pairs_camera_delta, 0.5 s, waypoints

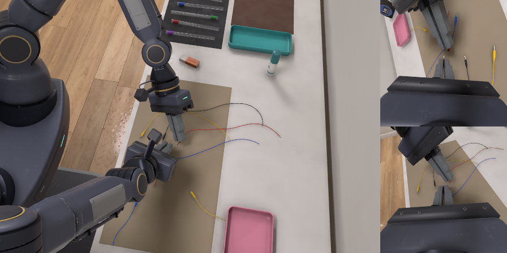R -60 52 965, 31 -28 91, 91 37 -19, 4. L -28 24 995, 23 92 33, -71 -8 70, 4. Camera 885, 4 -54 -84

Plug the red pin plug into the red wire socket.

R: position x=+15 y=-6 z=+5 rotation rx=+0.0 ry=-0.2 rz=-0.1 grip=-3 | L: position x=-5 y=-15 z=+7 rotation rx=-8.0 ry=+5.0 rz=-12.2 grip=-4
